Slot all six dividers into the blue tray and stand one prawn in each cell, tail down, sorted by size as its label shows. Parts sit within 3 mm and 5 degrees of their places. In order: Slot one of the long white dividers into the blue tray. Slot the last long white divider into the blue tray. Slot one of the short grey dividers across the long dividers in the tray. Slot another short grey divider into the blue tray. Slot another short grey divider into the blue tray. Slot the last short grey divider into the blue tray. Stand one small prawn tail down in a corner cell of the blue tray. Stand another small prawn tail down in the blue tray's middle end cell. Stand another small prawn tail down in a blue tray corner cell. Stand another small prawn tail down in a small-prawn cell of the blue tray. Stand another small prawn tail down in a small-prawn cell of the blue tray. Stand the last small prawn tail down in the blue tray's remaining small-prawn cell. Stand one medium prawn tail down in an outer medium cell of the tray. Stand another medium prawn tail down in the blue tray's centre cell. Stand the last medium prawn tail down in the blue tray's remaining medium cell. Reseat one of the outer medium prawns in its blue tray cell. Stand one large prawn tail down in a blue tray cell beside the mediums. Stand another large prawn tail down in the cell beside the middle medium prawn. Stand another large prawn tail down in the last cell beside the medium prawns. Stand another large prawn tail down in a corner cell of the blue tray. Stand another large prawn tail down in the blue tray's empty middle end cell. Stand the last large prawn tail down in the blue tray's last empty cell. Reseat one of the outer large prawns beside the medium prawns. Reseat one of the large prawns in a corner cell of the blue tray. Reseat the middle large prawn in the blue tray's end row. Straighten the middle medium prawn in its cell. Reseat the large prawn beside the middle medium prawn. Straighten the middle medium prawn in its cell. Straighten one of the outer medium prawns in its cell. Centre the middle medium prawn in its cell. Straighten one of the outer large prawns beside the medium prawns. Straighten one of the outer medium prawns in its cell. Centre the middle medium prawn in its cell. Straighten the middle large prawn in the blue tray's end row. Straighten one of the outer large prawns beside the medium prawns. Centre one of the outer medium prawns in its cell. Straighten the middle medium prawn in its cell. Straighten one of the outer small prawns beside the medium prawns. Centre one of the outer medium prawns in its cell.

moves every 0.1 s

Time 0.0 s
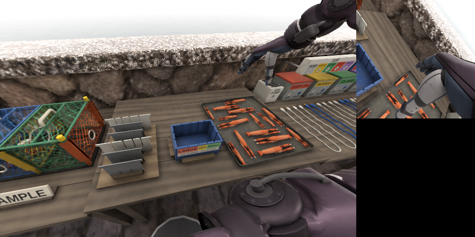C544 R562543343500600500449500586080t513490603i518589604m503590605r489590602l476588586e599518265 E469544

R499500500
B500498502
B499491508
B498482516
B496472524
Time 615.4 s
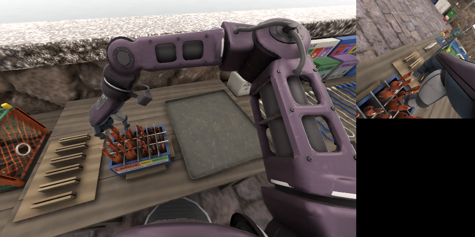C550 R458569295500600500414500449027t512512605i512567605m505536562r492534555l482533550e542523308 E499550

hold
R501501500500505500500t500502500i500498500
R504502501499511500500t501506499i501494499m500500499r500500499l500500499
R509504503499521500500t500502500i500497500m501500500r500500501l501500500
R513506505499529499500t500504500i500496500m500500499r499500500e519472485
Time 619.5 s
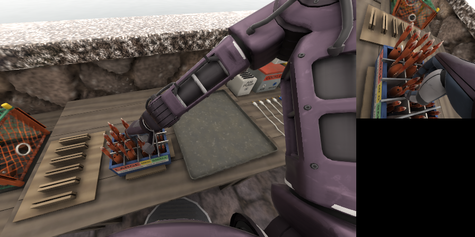C550 R469593299499600496406500535013t512521604i512558605m505536558r492534552l483533547e545508300 E499550

Rr499501499l500501499
R500501499
R500501498e503506504
R500501497502500499500e505509506
R499501497e504510506
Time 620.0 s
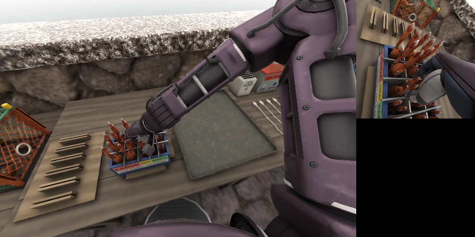C550 R469593299500600497406501535013t512522604i512558605m505536558r491534551l482534546e546510301 E499550

R499501497503500500500e502507504
R499501497502500500500e501504502
R499501497502500500500
hold
R500499498
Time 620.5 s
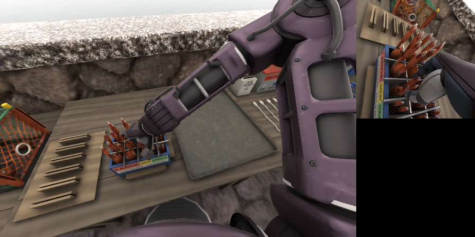C550 R469593298499600500406500535013t512522604i512558605m505536558r491534551l482534546e546512302 E499550

R500498499
R499498499
R499498499
R499498498
R499499498
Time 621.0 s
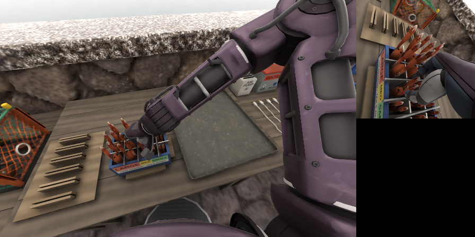C550 R469592297499600500406500535013t512522604i512558605m505536558r491534551l482534546e546511301 E499550

R498499498
R498500498
hold
R499500498
R499501499
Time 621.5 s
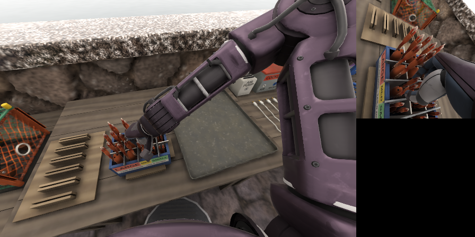C550 R469592297499600500406500535013t512522604i512558605m505536558r491534551l482534546e546511301 E499550

R499502499
R499503500
R500503499
R500503499
hold
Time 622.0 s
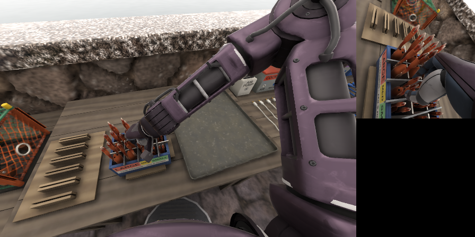C550 R469593297499600500406499535013t512522604i512558605m505536557r491534551l482534546e546512302 E499550

hold
R499501500
hold
R499501501
R500501502
R501500503
R501498502
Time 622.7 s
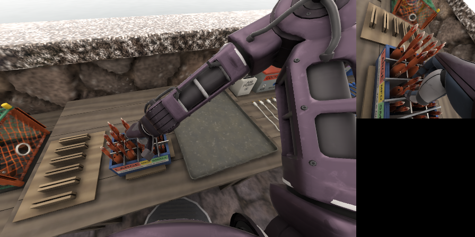C550 R469593298499600500406500535013t512522604i512558605m505536557r491534551l482534546e546512302 E499550

R500497500
R499497499
R498498498
hold
R499499498
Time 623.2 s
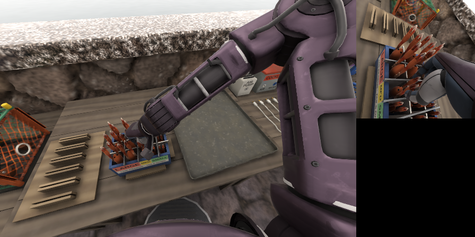C550 R469592297499600500406500535013t512521604i512558605m505536557r491534551l482534546e546511301 E499550

hold
R499500499
R499501499
R499503499
R499504499
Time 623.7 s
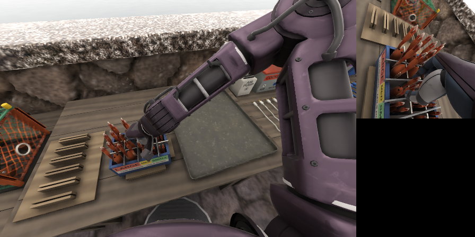C550 R469593297499600500406500535013t512521604i512558605m505536557r491534551l482534546e546512302 E499550

hold
hold
hold
R500501502
R501501505
R501499504
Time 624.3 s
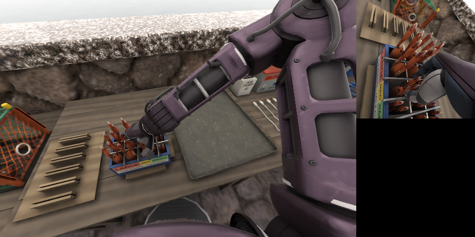C550 R469593298499600500406500535013t512522604i512558605m505536557r491534551l482534546e546512302 E499550

R500497501
R499497499
hold
R499499498
R499499497
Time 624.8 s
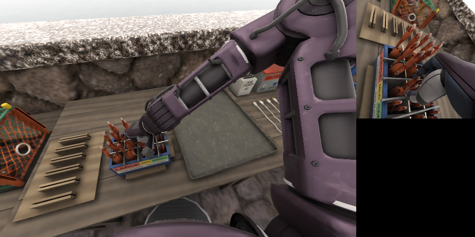C550 R469592298499600500406500535013t512521604i512558605m505536557r491534551l482534546e547511301 E499550

R499499497
R498500497
hold
R499502498t499505499i501495499
R499503499
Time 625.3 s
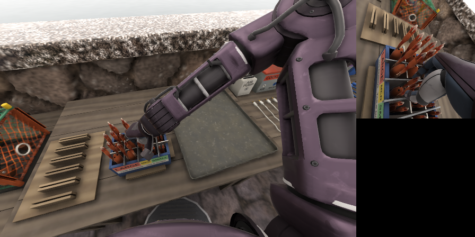C550 R469593297499600500406500535013t512522604i513558605m505536557r491534551l482534546e546512302 E499550

R499504499
hold
hold
hold
R501501503
R502501505t501503499i501496499
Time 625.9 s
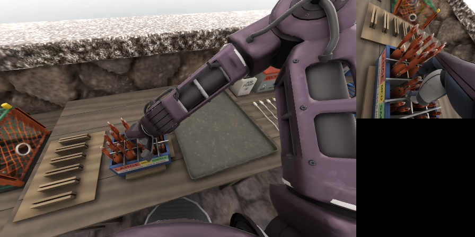C550 R469593298499600500406500535012t511522604i513557605m505536557r491534551l482534546e546513302 E499550

R502501505t500501500i500499500
R500501502t500499500i500501500
Rt500497500i500504500
Rt500495500i500505500
Rt500496500
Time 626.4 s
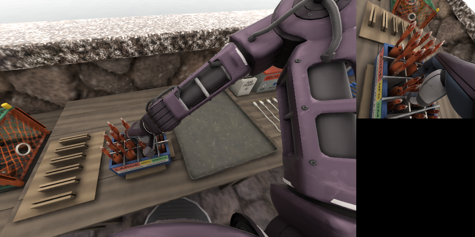C550 R469593299499600500406500535018t511518604i513561605m505536557r491534551l482534546e547513302 E499550

hold
hold
R499499500
R499493500e501495497
R499485500t500499500m500500501e505492495
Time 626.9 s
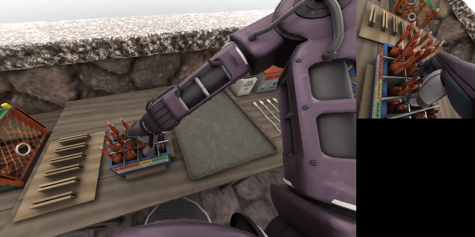C550 R469592299500600500406500535021t511516604i513563605m505536557r491534551l482534546e547512302 E499550

R500475501t501499500m500500503r500500502l500500501e507482488
R501469502m500500504l500499502e507475481
R501471504t502499500l500499502
R501478505i500501500r500500502l500499502
R501488504m500500501
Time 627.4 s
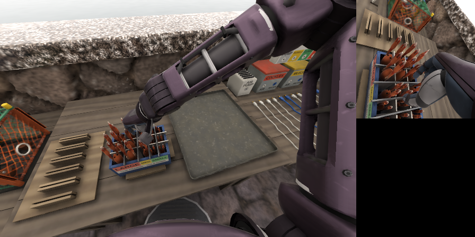C550 R470580301499600500406500535022t512515604i513563605m505536561r491534553l482533549e550503295 E499550

Rr500500502
Rl501500501
hold
hold
R499505498499497500500
R498510497498494500500
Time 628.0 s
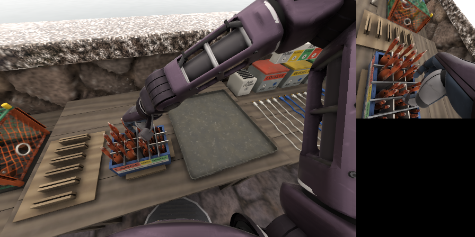C550 R470579301499600499406500534023t513515604i513564605m505536562r491534555l482533550e551502294 E499550

R497517495496491501500
R497521494495490502500
R497523495496493501500e495515512
R498521497e494512509
R498518497e496513509
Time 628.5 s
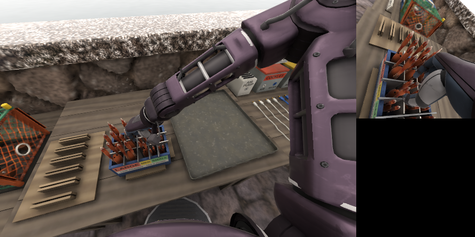C550 R469589299498600493403500523023t513515604i513564605m505536562r491534555l482533550e549510300 E499550

R499514498e501516510
R499508499
hold
hold
Rt500505500i500496500
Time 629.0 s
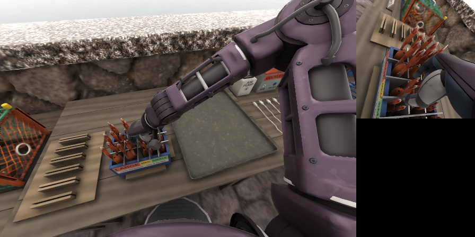C550 R469593298498600493403500523023t513515604i513564605m505536562r491534555l482533550e550514303 E499550

hold
Ri500496500
Rt500504500i500496500
Ri500496500
Rt500503500i500496500
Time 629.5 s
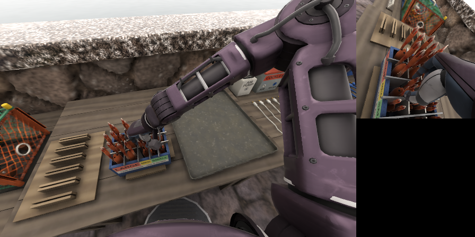C550 R469593298498600493403500523014t513520605i513558605m505536562r491534555l482533550e550514303 E499550

Rt500501500i500499500
Rt500504499i500496499m500500499r500500499l500500499
Rm500500498r500500497l500500498
Rt500505499i500495499m500500498
Rm500500498r500500498l500500498
Rm500500498r500500498
Rl500501498
hold
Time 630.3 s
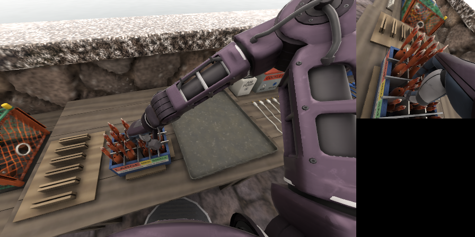C550 R469593298498600493403500523013t513521604i512557605m506536558r491534551l482533546e550514303 E499550

R500499499
R500498500
R499497500
R499497499500501500500
R499498498500502500500
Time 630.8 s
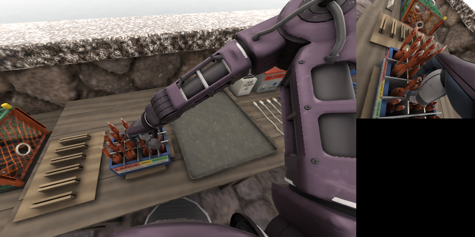C550 R469592298498600493403500524013t513521604i512557605m506536558r491534551l482534546e550513302 E499550

R499499498500503500500
R498500497500503500500
R498500497500504500500
R498499497500504500500
R498499497500505500500
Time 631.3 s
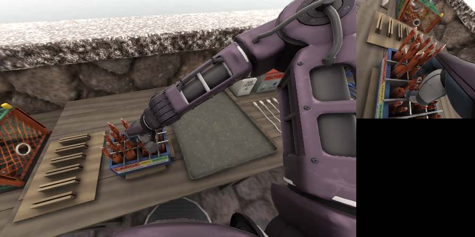C550 R469592297498600493404500530013t513521604i512557605m506536558r491534551l482534546e550515303 E499550

R498500497500504500500
R499500497500503500500
R499500498500502500500
hold
R499501499500501500500
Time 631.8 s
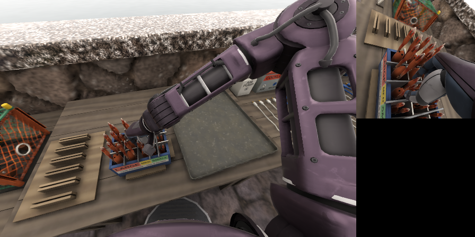C550 R469592297497600493406500534013t513521604i512557605m506536558r491534551l482534546e550516304 E499550

hold
R499502499
R499503499
R499504499
hold
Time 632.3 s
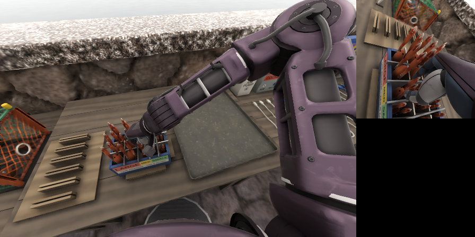C550 R469593297497600493406500534013t513521604i512557605m506536558r491534551l482534546e550517304 E499550

hold
hold
R499499500
R499497500
R499496499
hold
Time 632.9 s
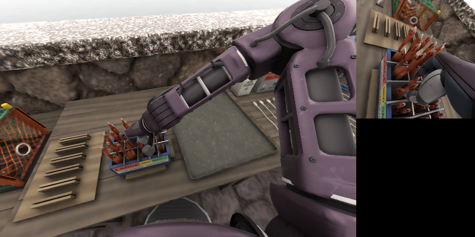C550 R469592297497600493406500534013t513521604i512557605m506536558r491534551l482534546e550517304 E499550

hold
R499499499
hold
R499500498
hold
